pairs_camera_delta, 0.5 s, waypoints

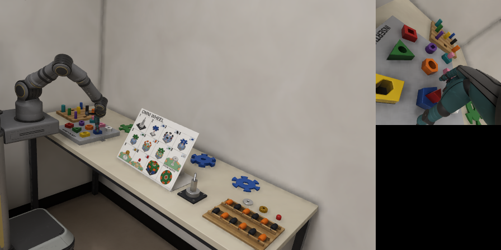R -551 17 1952, -11 93 34, -33 -36 87, 57, tips 13 -8 104, 13 87 105, 5 37 64. Base. Camera 1597, 13 -93 -33

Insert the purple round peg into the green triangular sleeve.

position x=+1 y=-24 z=-6 grip=-21 thumb thumb_x=+0 thumb_y=+17 thumb_z=+1 index index_x=+0 index_y=-14 index_z=+1 middle middle_x=+0 middle_y=+0 middle_z=+0 | base forward=+0 left=+0 turn_left=+0.0
